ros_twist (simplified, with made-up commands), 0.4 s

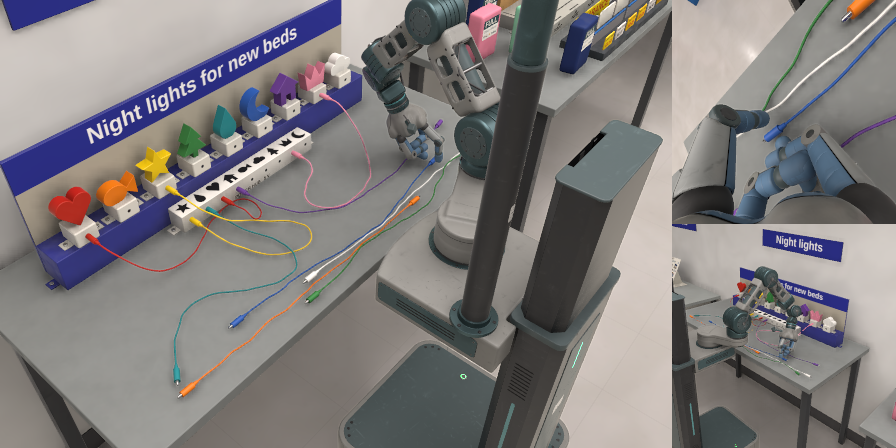R 358 -283 18, -45 -20 -87, 88 7 -47, 18, tips 0 -39 158, -16 0 127, 0 -2 144, 22 0 96. Base. Camera -391 924 1056, 49 -56 -67, -75 -66 0

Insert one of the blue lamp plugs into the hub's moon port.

twist: {linear: {x: -0.001, y: -0.002, z: -0.029}, angular: {x: 0.00, y: 0.00, z: 0.00}}
gripper: {position: 0.003}
thumb: {thumb_x: 0.000, thumb_y: 0.000, thumb_z: 0.000}
index: {index_x: 0.000, index_y: 0.000, index_z: 0.000}
middle: {middle_x: 0.000, middle_y: 0.000, middle_z: 0.000}
ring: {ring_x: 0.000, ring_y: 0.000, ring_z: 0.000}
cmd_vel: {linear: {x: 0.000, y: 0.000}, angular: {z: 0.000}}
